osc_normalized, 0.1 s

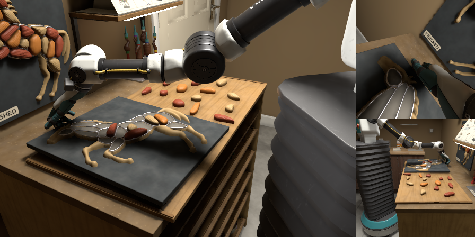R 576 -476 25, -13 5 -99, 92 -36 -14, 0, tips 65 95 80, 23 80 104, 5 84 111, -13 79 106, -32 69 91. Base. Camera 419 343 471, -17 -86 -47, -98 20 -1

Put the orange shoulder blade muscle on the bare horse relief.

[-0.012, 0.002, -0.018, 0.000, 0.000, 0.000, 1.00, 0.000, 0.000, 0.000, 0.000, 0.000, 0.000, 0.000, 0.000, 0.000, 0.000, 0.000, 0.000, 0.000, 0.000, 0.000, 0.000, 0.000, 0.000]
